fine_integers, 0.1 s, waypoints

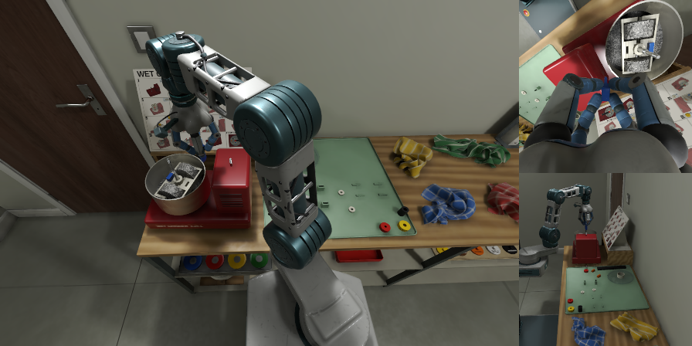R 469 335 316, 0 -1 -100, 95 30 0, 19, tips 0 -18 157, 20 0 158, 0 19 157, -20 0 157. Base. Camera 15 163 775, 62 0 -79, -1 -100 0
46855,33495,31569,18505,25337,-136,1867,0,-1827,15713,2039,0,15764,0,1940,15729,-2029,0,15697,0,0,0

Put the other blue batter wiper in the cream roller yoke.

46475,36616,30030,17893,25831,7,408,0,-901,15297,542,0,15044,0,519,15027,-709,0,15095,29,4,8
